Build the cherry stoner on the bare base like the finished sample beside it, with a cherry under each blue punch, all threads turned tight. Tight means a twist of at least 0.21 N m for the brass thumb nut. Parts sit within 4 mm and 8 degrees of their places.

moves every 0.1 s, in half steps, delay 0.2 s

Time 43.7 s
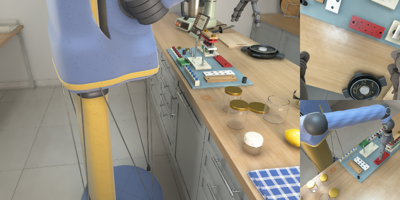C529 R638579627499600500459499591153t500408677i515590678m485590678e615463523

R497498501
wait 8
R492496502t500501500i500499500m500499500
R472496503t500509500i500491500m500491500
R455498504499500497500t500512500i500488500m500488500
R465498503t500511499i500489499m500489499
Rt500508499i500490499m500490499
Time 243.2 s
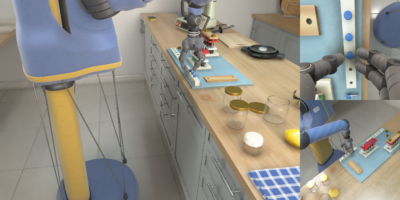C529 R557634586500600500400500496021t500478677i515521678m485521678e587498496

Rt500505500i500495500m500494500
Rt500505500i500495500m500499500
Rt500502499i500499499m500497499
Rt500503498i500498499m500496498
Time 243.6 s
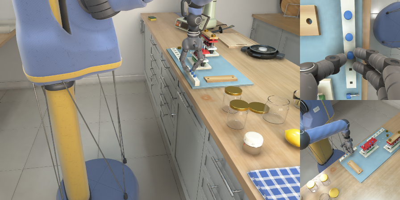C529 R557634586500600500400500496009t500484677i515515678m485516679e587498496

Rm500495498
Rt500504499i500496499m500494498
hold
hold
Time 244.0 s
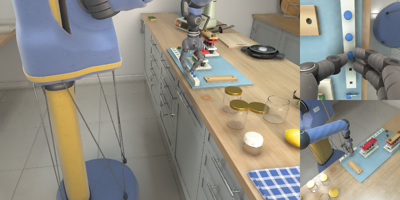C529 R557634586500600500400500496008t500485676i515514678m485516679e587498496

hold
Rm500493498
R497496501
R497486501
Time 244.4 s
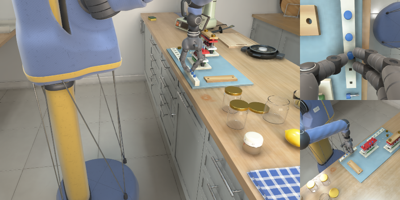C529 R557634586500600500400500496008t500485676i515514678m485516679e587498496

R497470501e493480488
R497456501t500504498e489468488
R498446503i500498499
R506440523500488500500t500498501i500501501m500502501
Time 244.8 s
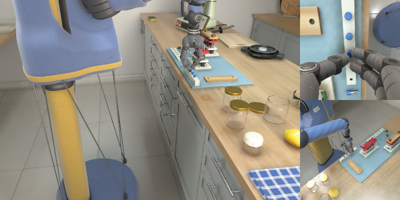C529 R557630586500600500400500496001t500488675i515512677m485510677e587495495

R509456530500484500500t500498501m500501500
R505482518t500501500i500499500m500499500
hold
hold
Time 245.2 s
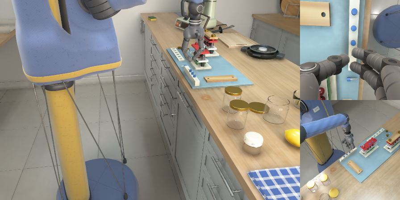C529 R559620590500600501401500489001t500488675i515512678m485510677e584488496

R496498499t500498502i500501501m500503501
R493506496500502500500t500488502i500510501m500512501
R490522486498508499500i500511501m500512501
R488536482498512499500
